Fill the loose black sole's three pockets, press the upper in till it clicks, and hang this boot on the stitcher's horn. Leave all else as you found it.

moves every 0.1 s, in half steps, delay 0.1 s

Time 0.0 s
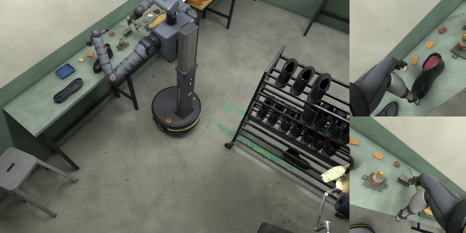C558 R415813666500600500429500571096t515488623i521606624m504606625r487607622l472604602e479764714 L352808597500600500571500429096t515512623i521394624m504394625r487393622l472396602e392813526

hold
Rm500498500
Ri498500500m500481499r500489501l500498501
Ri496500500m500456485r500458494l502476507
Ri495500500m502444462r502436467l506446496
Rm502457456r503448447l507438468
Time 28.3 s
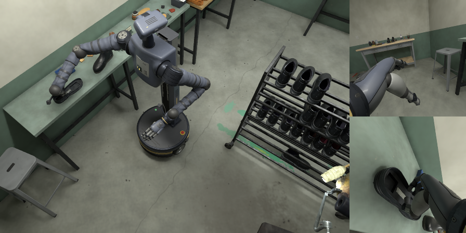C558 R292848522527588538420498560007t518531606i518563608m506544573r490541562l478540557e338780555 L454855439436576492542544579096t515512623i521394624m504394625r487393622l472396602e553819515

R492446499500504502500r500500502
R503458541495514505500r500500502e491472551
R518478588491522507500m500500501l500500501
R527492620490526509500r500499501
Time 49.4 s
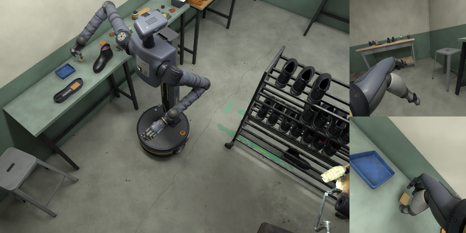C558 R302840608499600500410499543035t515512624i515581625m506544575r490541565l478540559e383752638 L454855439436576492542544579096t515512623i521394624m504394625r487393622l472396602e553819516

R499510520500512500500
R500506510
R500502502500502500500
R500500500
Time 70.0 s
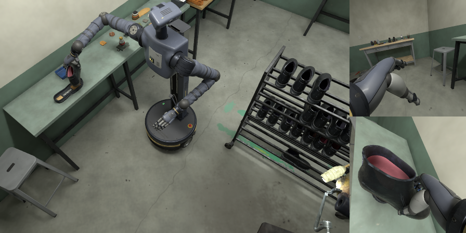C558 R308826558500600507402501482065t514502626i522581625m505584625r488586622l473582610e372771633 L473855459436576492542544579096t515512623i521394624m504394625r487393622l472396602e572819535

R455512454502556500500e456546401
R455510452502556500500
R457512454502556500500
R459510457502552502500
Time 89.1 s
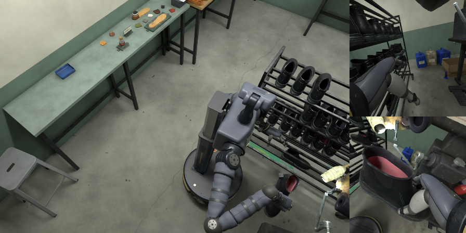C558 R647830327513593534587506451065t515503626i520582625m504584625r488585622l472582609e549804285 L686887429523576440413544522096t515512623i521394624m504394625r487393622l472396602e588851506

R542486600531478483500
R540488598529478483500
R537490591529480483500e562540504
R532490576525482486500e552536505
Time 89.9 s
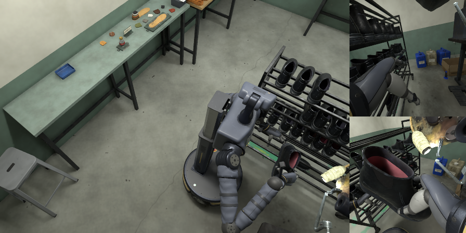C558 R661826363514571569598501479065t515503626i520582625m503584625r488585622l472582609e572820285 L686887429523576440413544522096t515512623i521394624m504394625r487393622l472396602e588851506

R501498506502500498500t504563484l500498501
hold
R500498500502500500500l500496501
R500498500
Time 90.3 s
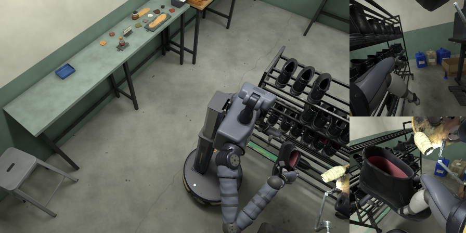C558 R662826365515570570598500479065t515503626i520582625m503584625r488585622l472582609e573821285 L686887429523576440413544522096t515512623i521394624m504394625r487393622l472396602e589851506

hold
hold
R506504499506498499500
R512514500512498498500
R525532498521500495500
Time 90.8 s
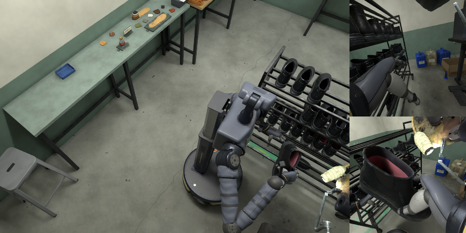C558 R662826365515569571598500480065t515503626i520582625m503584625r488585622l472581610e573821286 L686887429523576440413544522096t515512623i521394624m504394625r487393622l472396602e589851506

R537546498530498491500
R551564500540496489500
R560576502549496486500
R567582501551498486500e511594553
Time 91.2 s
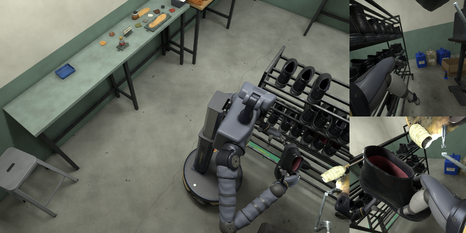C558 R670835365516551584598499482065t515503626i520582625m503584625r488585622l472581610e571831289 L686887429523576440413544522096t515512623i521394624m504394625r487393622l472396602e589851506

R569584499551500486500e520626586
R578576497549500486500e538634614
R590562493547498488500t505563483
R595536488536498490500
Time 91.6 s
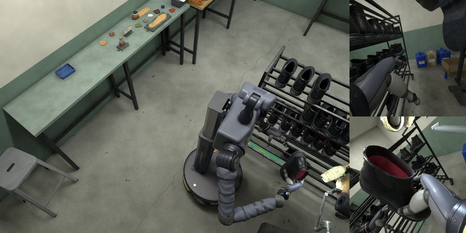C558 R685852365518515597598496483065t515503626i520582625m503584625r488585622l472581610e575855306 L686887429523576440413544522096t515512623i521394624m504394625r487393622l472396602e588851506

R594514483523500494500
R589498478515502496500
R581492475512502498500
R561492466511500498500
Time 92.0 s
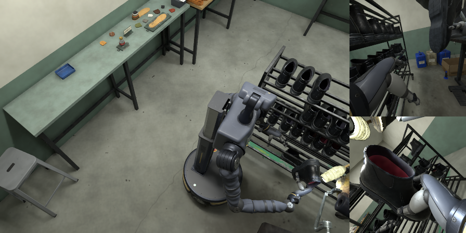C558 R706856362517494598598494483065t516503626i520582625m503584625r488585622l472581610e594864323 L686887429523576440413544522096t515512623i521394624m504394625r487393622l472396602e588851506

R536492457509500497500
R512496451506502499500
R498496453504502499500
R489498456504500499500
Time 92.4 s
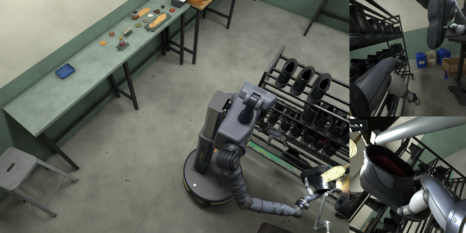C558 R715855353517487598598494482065t516503626i520582625m503584625r488585622l472581610e605861325 L687887429523576440413544522096t515512623i521394624m504394625r487393622l472396602e589851506

R491498458504500499500
R493500458504500501500e501490484
R492500460506500499500e503490484
R492504462508500499500t503563483i500467491l501498500
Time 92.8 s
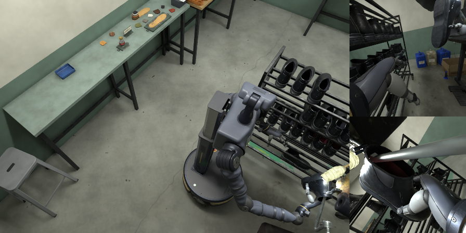C558 R713855344517485597598494482065t516503626i520582625m503584625r488585622l472581610e605860322 L686887429523576440413544522096t515512623i521394624m504394625r487393622l472396602e589851506

R493508466508500499500
R495508471
R494508477500500500500
R493508479496500499500
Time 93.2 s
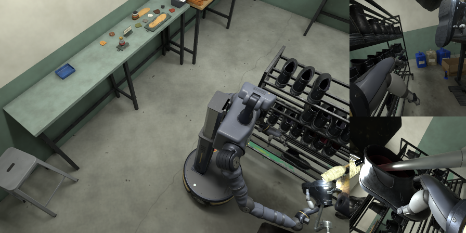C558 R712857336517480597598494482065t516503626i521582625m503584625r488585622l472581610e606858321 L686887429523576440413544522096t515512623i521394624m504394625r487393622l472396602e588851506

R495508479494500501500
R497504483494500501500
R498502488496500501500
R497502493
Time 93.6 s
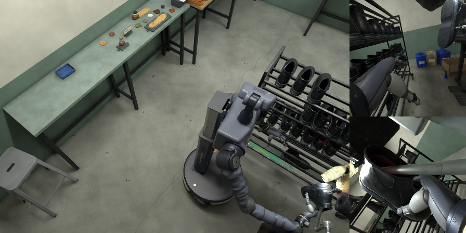C558 R711859332517484597598494482065t516503626i521582625m503584625r488585622l472581610e607856319 L686887429523576440413544522096t515512623i521394624m504394625r487393622l472396602e588851506

R498500498498500500500
hold
hold
R500500500t501555489i499472494m501485497r501492500
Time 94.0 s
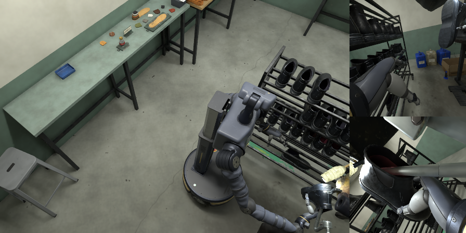C558 R711860331517486597598494482065t516503626i521582625m503584625r488585622l472581610e607856319 L686887429523576440413544522096t515512623i521394624m504394625r487393622l472396602e588851506

Rt500524500i500488499m501493499r500497500l500499500
Rt500499500i500501500m500501500r500501500l500501500
Rt500498500i501502500m500502500r500502500l500502500
Rt501498500i500504500m500503500r500503500
Rt501498500i500504500m500504500r500504500l501502500
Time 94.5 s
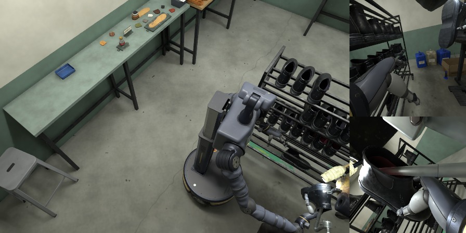C558 R711860330517485597598494482071t516499626i521584625m503586625r488587622l472583609e607856319 L686887429523576440413544522096t515512623i521394624m504394625r487393622l472396602e588851506

Rt500493499i500514500m500514500r500514500l500511498
Rt499490498i500515500m500514500l499517495
Rr500510500l500513496
Rl500508497
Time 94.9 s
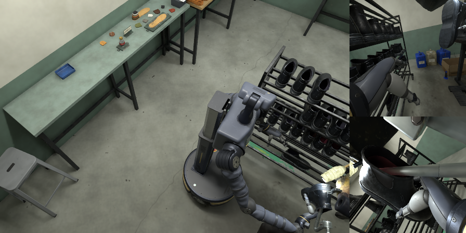C558 R711860331517485597598494482093t515491624i521599626m503599625r488599622l472596606e607856319 L686887429523576440413544522096t515512623i521394624m504394625r487393622l472396602e588851506

Rt500499500m501501500
R498502498500502500500t500503501
R497502495498506502500t500505501
R493506493495512503500t500504501
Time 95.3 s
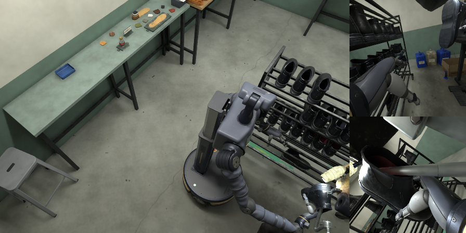C558 R711860330518486597598494481096t515490624i521601625m504601625r488601622l472601604e607856319 L686887429523576440413544522096t515512623i521394624m504394625r487393622l472396602e588851506

R492508488493518503500
R488512486491524505500
R487514484487530506500
R487516484487532506500
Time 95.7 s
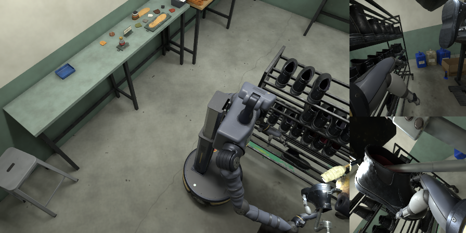C558 R709863327536494593593496464093t515493624i521601625m504601625r488601622l472601604e595861318 L686887429523576440413544522096t515512623i521394624m504394625r487393622l472396602e589851506

R485516481487532504500
R483516481487534506500e440510498
R476516484487534506500e436506495
R449514489491528505500e417506496
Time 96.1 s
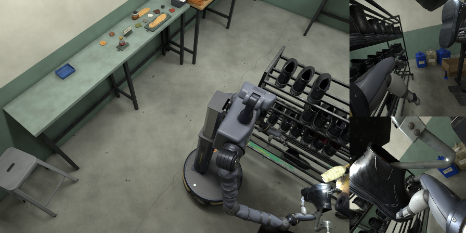C558 R707866323555503583583495445093t515493624i521601625m504601625r488601622l472601604e585863318 L686887429523576440413544522096t515512623i521394624m504394625r487393622l472396602e589851507

R416512496495520503500
R399508499496514501500
R396508503496512501500
R410506503498508502500
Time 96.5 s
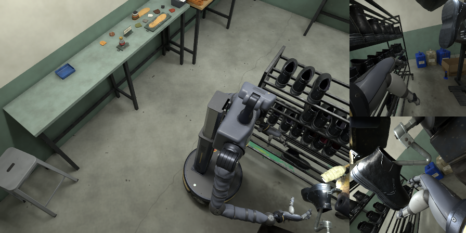C558 R689869322567509574574494433093t515493624i521601625m504601625r488601622l472601604e564864318 L686887429523576439413544522096t515512623i521394624m504394625r487393622l472396602e589851507

R427506502500506502500
R449504502500504500500
R467504501500502500500
R484502501
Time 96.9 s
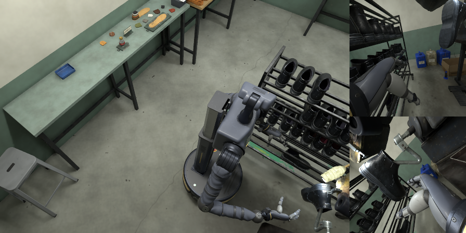C558 R675870322570510570571494430093t515493624i521600625m504601625r488601622l472601604e547862322 L686887429523576439413544522096t515512623i521394624m504394625r487393622l472396602e589851507

R496500501500500500500
hold
R500500500
hold
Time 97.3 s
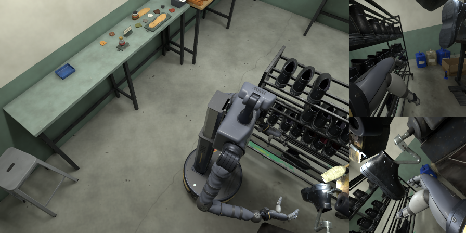C558 R674870322571510570571494430093t515493624i521600625m504601625r488601622l472601604e545862323 L686887429523576440413544522096t515512623i521394624m504394625r487393622l472396602e589851507

R500500500
hold
hold
hold
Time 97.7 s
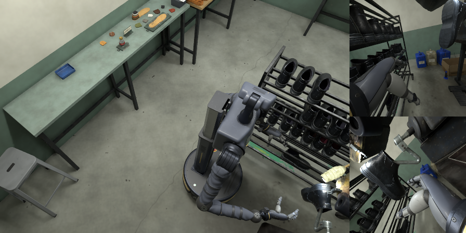C558 R674870322571510570571494430093t515493624i521600625m504601625r488601622l472601604e545862323 L686887429523576440413544522096t515512623i521394624m504394625r487393622l472396602e589851506

hold
hold
hold
hold
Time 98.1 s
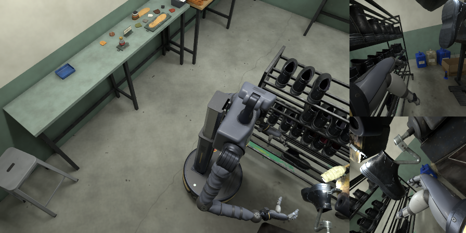C558 R674870322571510570571494430093t515493624i521600625m504601625r488601622l472601604e545862323 L686887429523576440413544522096t515512623i521394624m504394625r487393622l472396602e589851506

done
